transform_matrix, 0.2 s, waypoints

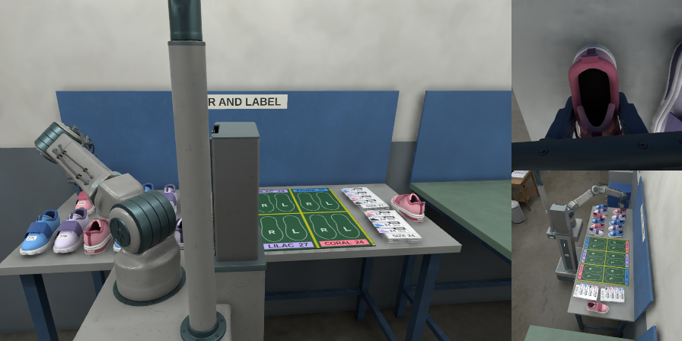R 437 -569 38, 1 0 -100, -100 -1 -1, 46. Base. Camera -139 647 585, -7 -94 -34, -100 7 1
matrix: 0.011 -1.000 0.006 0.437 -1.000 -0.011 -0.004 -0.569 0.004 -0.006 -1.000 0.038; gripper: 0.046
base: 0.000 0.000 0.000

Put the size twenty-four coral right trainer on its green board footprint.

matrix: 0.010 -1.000 0.004 0.437 -1.000 -0.010 -0.003 -0.569 0.003 -0.004 -1.000 0.042; gripper: 0.038
